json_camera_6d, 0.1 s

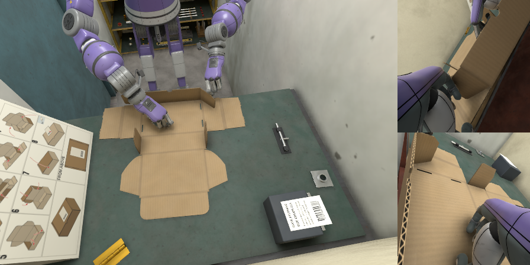R -150 -36 847, 2 53 85, 86 42 -28, 24, tips 15 20 105, 17 73 106, 6 44 72, -10 41 64. L 69 -165 882, 24 74 62, 32 -67 67, 28, tips 17 -17 107, 16 -76 108, 6 -44 75, -10 -41 66. Base. Camera 1557, -3 -53 -85
{"right": {"position": [-0.150, -0.036, 0.847], "rotation": [0.508, -0.737, 0.446, 0.861, 0.423, -0.282], "gripper": 0.024, "thumb": [0.015, 0.020, 0.105], "index": [0.017, 0.073, 0.106], "middle": [0.006, 0.044, 0.072], "ring": [-0.010, 0.041, 0.064]}, "left": {"position": [0.069, -0.165, 0.882], "rotation": [-0.917, -0.032, 0.399, 0.316, -0.667, 0.674], "gripper": 0.028, "thumb": [0.017, -0.017, 0.107], "index": [0.016, -0.076, 0.108], "middle": [0.006, -0.044, 0.075], "ring": [-0.010, -0.041, 0.066]}, "base": [0.000, 0.000, 0.000]}

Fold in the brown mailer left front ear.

{"right": {"position": [-0.153, -0.030, 0.860], "rotation": [0.510, -0.739, 0.441, 0.860, 0.427, -0.278], "gripper": 0.026, "thumb": [0.016, 0.019, 0.106], "index": [0.016, 0.076, 0.107], "middle": [0.006, 0.044, 0.072], "ring": [-0.010, 0.041, 0.064]}, "left": {"position": [0.037, -0.163, 0.866], "rotation": [-0.938, -0.009, 0.346, 0.254, -0.698, 0.669], "gripper": 0.028, "thumb": [0.016, -0.017, 0.107], "index": [0.016, -0.076, 0.108], "middle": [0.005, -0.043, 0.074], "ring": [-0.010, -0.041, 0.066]}, "base": [0.000, 0.000, 0.000]}
